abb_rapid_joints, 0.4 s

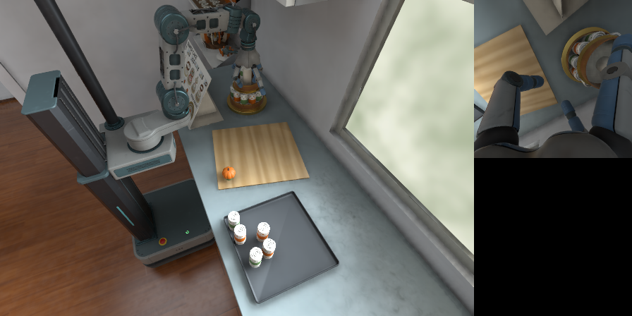R joints -11 7 5 100 -1 75 -4, 569 57 1059, 1 1 -100, 99 16 1, 54, tips 0 -36 157, 124 0 138, 0 36 158, -124 0 138. Torso joints 590. Base. Camera 177 -813 1683, 22 59 -78, 93 -37 -2
MoveAbsJ [-10.6,6.8,4.9,99.9,-1.2,74.6,-4.0], vmax, fine, tool0;
g_MoveTo 53.7;
Set_thumb [0.0,-36.3,157.3];
Set_index [123.7,0.0,138.4];
Set_middle [0.0,36.4,157.7];
Set_ring [-123.9,0.0,138.0];
Set_torso [589.8];
Set_base [0.0,0.0,0.0];

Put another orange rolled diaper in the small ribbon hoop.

MoveAbsJ [-2.8,11.7,-1.0,110.2,0.1,70.7,-6.9], vmax, fine, tool0;
g_MoveTo 53.4;
Set_thumb [0.0,-36.3,157.2];
Set_index [123.7,0.0,138.3];
Set_middle [0.0,36.7,156.9];
Set_base [0.1,0.0,0.0];
